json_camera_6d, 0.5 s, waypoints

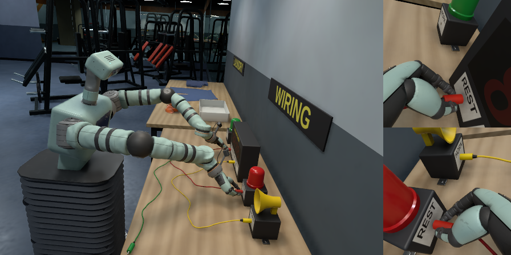R 192 259 1055, 75 45 48, 2 71 -71, 2, tips 11 29 103, 14 50 106, 6 37 53. L 197 115 1427, 79 61 2, 6 -5 -100, 1, tips 7 -29 104, 15 -49 106, 6 -38 53. Base. Camera 652, 6 -93 -36
{"right": {"position": [0.192, 0.259, 1.055], "rotation": [0.657, -0.542, -0.523, 0.021, 0.707, -0.707], "gripper": 0.002, "thumb": [0.011, 0.029, 0.103], "index": [0.014, 0.050, 0.106], "middle": [0.006, 0.037, 0.053]}, "left": {"position": [0.197, 0.115, 1.427], "rotation": [0.611, -0.788, 0.075, 0.060, -0.048, -0.997], "gripper": 0.001, "thumb": [0.007, -0.029, 0.104], "index": [0.015, -0.049, 0.106], "middle": [0.006, -0.038, 0.053]}, "base": [0.000, 0.000, 0.000]}

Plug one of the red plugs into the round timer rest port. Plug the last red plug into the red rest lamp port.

{"right": {"position": [0.199, 0.261, 1.057], "rotation": [0.658, -0.544, -0.521, 0.027, 0.708, -0.706], "gripper": 0.000, "thumb": [0.018, 0.044, 0.098], "index": [0.016, 0.033, 0.098], "middle": [0.006, 0.037, 0.053]}, "left": {"position": [0.205, 0.119, 1.427], "rotation": [0.612, -0.787, 0.073, 0.054, -0.050, -0.997], "gripper": 0.000, "thumb": [0.016, -0.046, 0.098], "index": [0.017, -0.028, 0.098], "middle": [0.006, -0.038, 0.053]}, "base": [0.000, 0.000, 0.000]}
